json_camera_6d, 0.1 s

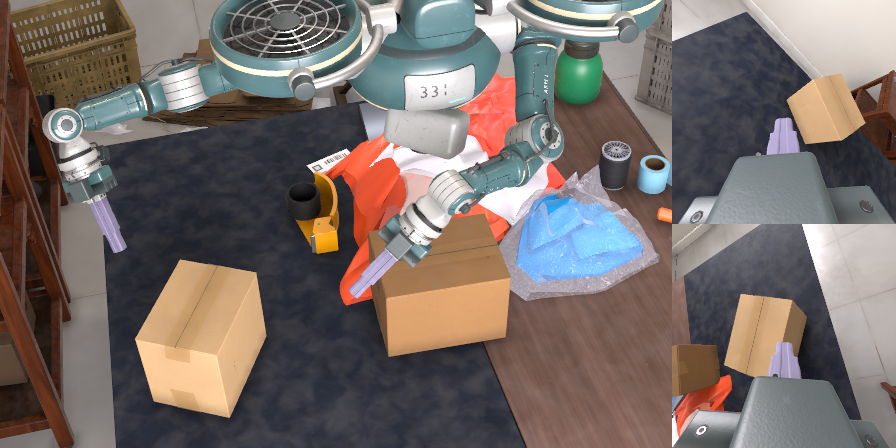R -386 36 1799, 36 90 25, -89 25 39, 0. L 36 108 1690, -64 69 34, -72 -70 7, 0. Camera 1539, -6 -73 -68
{"right": {"position": [-0.386, 0.036, 1.799], "rotation": [-0.291, 0.364, -0.885, -0.886, 0.247, 0.393], "gripper": 0.000}, "left": {"position": [0.036, 0.108, 1.690], "rotation": [-0.280, 0.198, -0.939, -0.716, -0.695, 0.066], "gripper": 0.000}}

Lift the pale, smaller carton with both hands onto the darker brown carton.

{"right": {"position": [-0.385, 0.052, 1.813], "rotation": [-0.290, 0.365, -0.885, -0.886, 0.247, 0.393], "gripper": 0.000}, "left": {"position": [0.038, 0.124, 1.705], "rotation": [-0.280, 0.199, -0.939, -0.716, -0.695, 0.067], "gripper": 0.000}}
